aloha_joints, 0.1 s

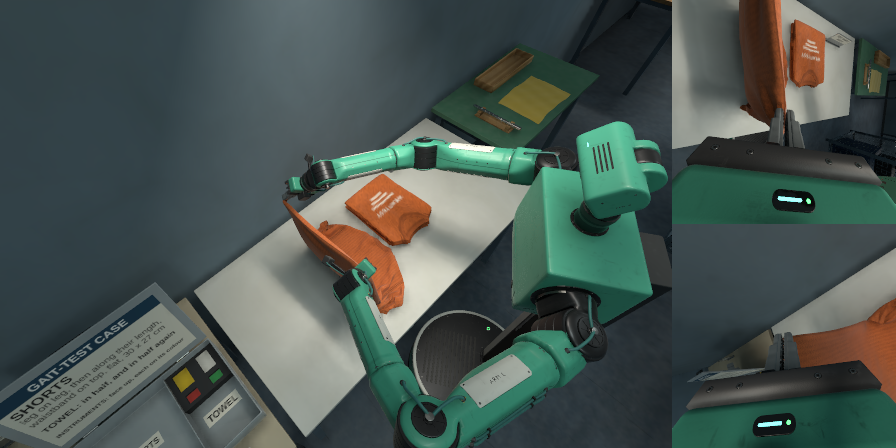R joints 73 17 -64 60 -141 62 97, 897 -125 1229, 70 5 -71, -56 -57 -60, 3. L joints 109 45 -120 107 -50 39 3, 567 102 1240, 1 -64 -77, -58 -63 52, 4. Torso joints 878. Base. Camera 465 604 2240, 18 -54 -82, -96 -27 -4
[1.894, 0.785, -2.091, 1.874, -0.881, 0.685, 0.060, 0.04, 1.270, 0.294, -1.121, 1.056, -2.464, 1.076, 1.684, 0.02, 0.878, 0.000, 0.000, 0.000]

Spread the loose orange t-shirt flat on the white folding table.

[1.859, 0.804, -2.078, 1.847, -0.877, 0.705, -0.002, 0.00, 1.268, 0.252, -1.130, 1.002, -2.492, 1.061, 1.710, 0.05, 0.878, 0.000, 0.000, 0.000]
